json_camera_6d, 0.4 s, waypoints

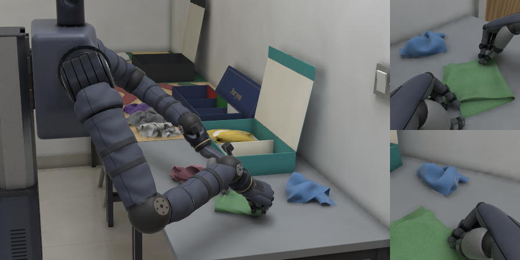R 171 223 1722, -9 70 71, 98 -4 17, 0, tips 9 45 124, 17 49 125, 6 45 62, -10 43 56, -22 42 51. L 72 181 1825, -8 98 -16, -100 -8 -1, 7, tips 13 -31 124, 17 -62 127, 7 -44 73, -10 -40 64, -22 -39 58. Base. Camera 1556, 2 -95 -31
{"right": {"position": [0.171, 0.223, 1.722], "rotation": [-0.148, -0.716, 0.683, 0.985, -0.042, 0.169], "gripper": 0.000, "thumb": [0.009, 0.045, 0.124], "index": [0.017, 0.049, 0.125], "middle": [0.006, 0.045, 0.062], "ring": [-0.010, 0.043, 0.056], "little": [-0.022, 0.042, 0.051]}, "left": {"position": [0.072, 0.181, 1.825], "rotation": [0.020, -0.157, -0.987, -0.997, -0.083, -0.007], "gripper": 0.007, "thumb": [0.013, -0.031, 0.124], "index": [0.017, -0.062, 0.127], "middle": [0.007, -0.044, 0.073], "ring": [-0.010, -0.040, 0.064], "little": [-0.022, -0.039, 0.058]}, "base": [0.000, 0.000, 0.000]}

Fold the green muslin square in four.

{"right": {"position": [0.171, 0.228, 1.722], "rotation": [-0.146, -0.713, 0.685, 0.985, -0.038, 0.170], "gripper": 0.000, "thumb": [0.016, 0.059, 0.119], "index": [0.020, 0.035, 0.119], "middle": [0.006, 0.045, 0.063], "ring": [-0.010, 0.043, 0.056], "little": [-0.022, 0.042, 0.051]}, "left": {"position": [0.081, 0.167, 1.827], "rotation": [0.057, -0.080, -0.995, -0.985, -0.165, -0.044], "gripper": 0.025, "thumb": [0.014, -0.019, 0.124], "index": [0.015, -0.074, 0.126], "middle": [0.007, -0.044, 0.074], "ring": [-0.010, -0.040, 0.066], "little": [-0.022, -0.039, 0.060]}, "base": [0.000, 0.000, 0.000]}
